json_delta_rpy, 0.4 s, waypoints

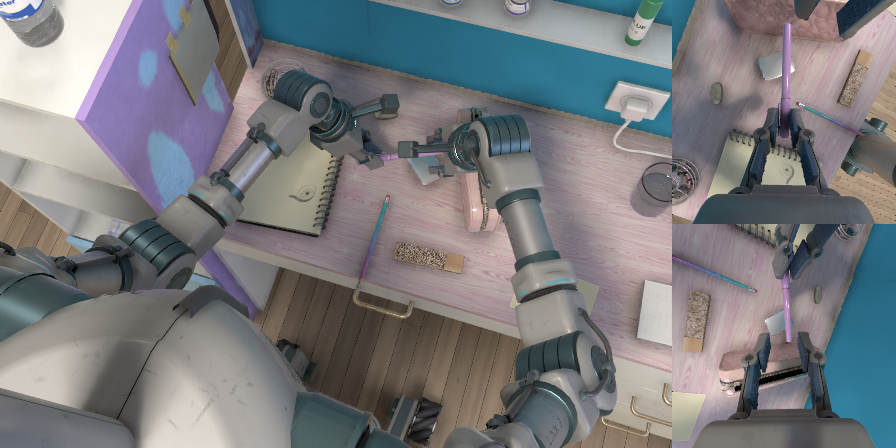R 541 -64 152, 20 41 -89, 83 42 38, 36. L 521 42 107, 16 -40 -90, -88 -47 5, 15. Base. Camera 44 -191 1232, 28 20 -94, 39 -92 -8

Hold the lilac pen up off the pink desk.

{"right": {"position": {"x": 1.9, "y": 2.4, "z": -0.9}, "rotation": {"roll": -1.1, "pitch": -0.9, "yaw": 0.3}}, "left": {"position": {"x": -2.1, "y": -1.8, "z": 4.0}, "rotation": {"roll": -0.1, "pitch": 0.3, "yaw": -0.9}, "grip": 0.00}, "base": {"forward": -0.1, "left": 0.1, "turn_left": 0.0}}
